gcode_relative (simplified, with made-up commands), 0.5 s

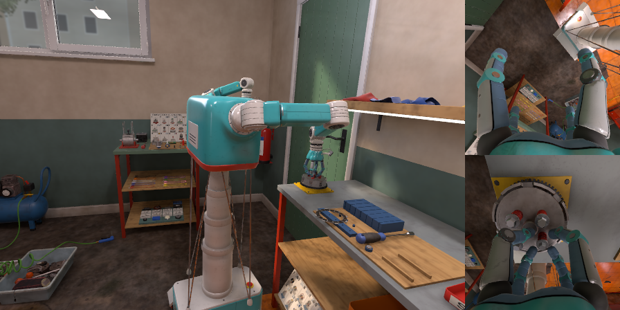R 479 -115 88, 0 0 -100, -81 -59 0, 33, tips 0 -25 123, 22 0 123, 0 21 123, -22 0 123. L 299 363 330, 0 0 -100, 0 -100 0, 126, tips 0 73 123, 73 0 123, 0 -73 123, -73 0 123. Base. Camera -366 -1096 482, 36 90 -24, 93 -36 3

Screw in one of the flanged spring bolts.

T1 G91 G1 X0.1 Y0.0 Z21.2 A0.0 B0.0 C0.0 S30.1
T1 M100 (thumb) 0.0 4.1 0.0
